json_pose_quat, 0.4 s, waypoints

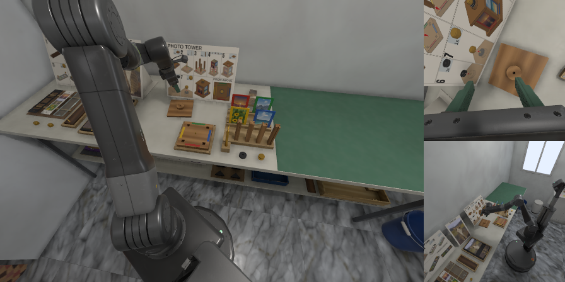R 495 -493 162, 18 -33 -93, -84 43 -32, 71. Camera -121 -58 646, 38 -45 -81, -77 -64 0
{"arm": {"position": [0.495, -0.493, 0.162], "rotation": [0.005, 0.496, -0.847, 0.192], "gripper": 0.071}}

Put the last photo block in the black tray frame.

{"arm": {"position": [0.406, -0.584, 0.173], "rotation": [-0.034, 0.294, -0.935, 0.195]}}
